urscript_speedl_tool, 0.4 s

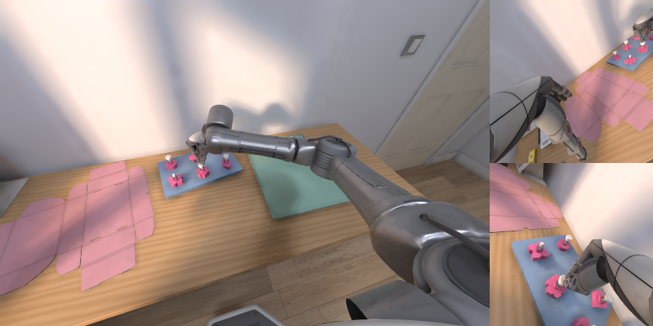R -175 499 525, 0 100 0, -85 0 53, 0, tips 17 42 135, 18 56 136, 7 47 80, -11 44 71. L -565 270 106, 0 100 0, 26 0 -97, 104, tips 9 10 133, 25 -112 135, 7 -113 135, -11 -113 131. Base. Head -15 44. Camera 595, 0 70 71, 100 0 0

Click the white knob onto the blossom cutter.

speedl(in_tool([0.001, -0.001, 0.038, 0.00, 0.00, 0.00]), a=5) # right
rq_move(255) # right
set_thumb([0.001, 0.013, -0.004]) # right
set_index([0.002, -0.016, -0.005]) # right
set_middle([0.000, 0.000, -0.010]) # right
set_ring([0.000, 0.000, -0.007]) # right
speedl(in_tool([0.000, 0.001, 0.000, 0.00, 0.00, 0.00]), a=5) # left
rq_move(0) # left
set_thumb([0.000, 0.000, 0.000]) # left
set_index([0.000, 0.000, 0.000]) # left
set_middle([0.000, 0.000, 0.000]) # left
set_ring([0.000, 0.000, 0.000]) # left
set_base([0.000, 0.000, 0.000])
set_head([0.00, 0.00])
